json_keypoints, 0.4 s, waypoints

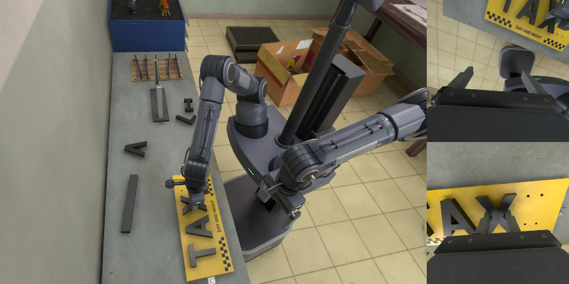R 449 83 27, 0 0 -100, -25 -97 0, 34. L 295 288 240, 0 0 -100, 0 -100 0, 110. Base. Camera 680 485 919, -37 -54 -75, -88 46 11
{"right": {"points": [449.1, 82.6, 147.4, 455.6, 108.7, 27.4, 442.1, 56.7, 27.4]}, "left": {"points": [295.0, 288.1, 360.4, 294.9, 223.1, 240.4, 294.9, 353.1, 240.4]}, "base": [0.0, 0.0, 0.000]}

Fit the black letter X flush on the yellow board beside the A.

{"right": {"points": [449.5, 82.7, 146.5, 458.0, 116.2, 26.4, 439.9, 48.9, 26.6]}, "left": {"points": [295.7, 287.5, 360.3, 295.6, 222.5, 240.3, 295.6, 352.5, 240.4]}, "base": [0.1, 0.0, 0.000]}
